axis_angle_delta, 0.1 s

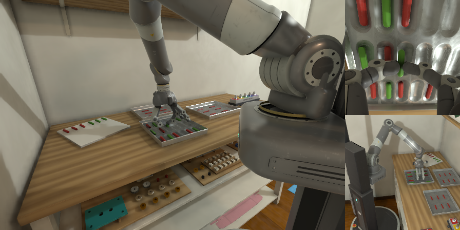R 494 -214 30, -2 -4 -100, -62 -79 4, 4, tips 0 -17 158, 30 114 165, 0 10 160, -30 115 165. Base. Camera 177 454 332, 37 -87 -32, -92 -38 -3

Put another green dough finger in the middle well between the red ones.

position: -0.4 -0.2 -1.0; rotation: 0.01 0.99 -0.13 0.6; gripper: 0.0; thumb: 0.0 0.2 -0.1; index: 0.0 0.0 0.0; middle: 0.0 -0.3 -0.2; ring: 0.0 0.0 0.0
base: 0.0 0.0 0.0
